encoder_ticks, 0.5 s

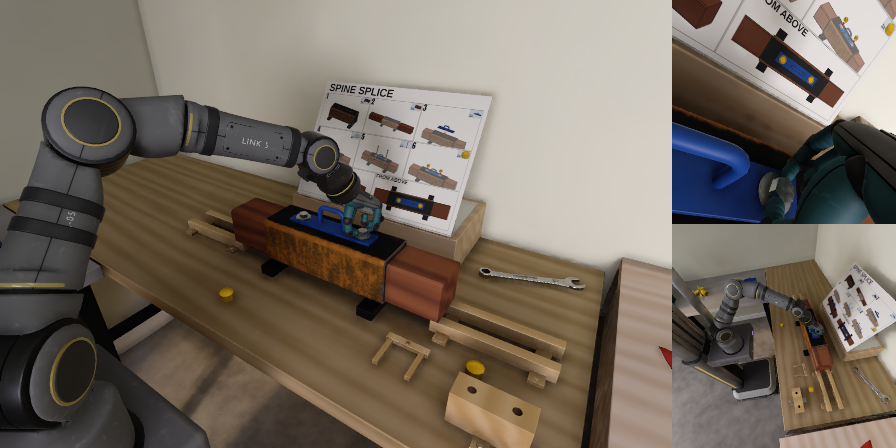R joints -34 38 -54 89 29 34 5, 595 -79 952, -2 1 -100, 87 -49 -3, 9, tips 14 23 90, 15 53 92, 6 37 54. Torso joints 511. Base. Camera 18 -418 1348, 72 50 -48, 57 -82 -2
1664,2486,1430,3060,2380,2438,2110,9,14,23,90,15,53,92,6,37,54,511,0,0,2048

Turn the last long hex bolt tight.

2165,2504,1889,2843,2597,2755,1094,14,14,21,90,14,58,91,6,37,59,510,0,0,2048
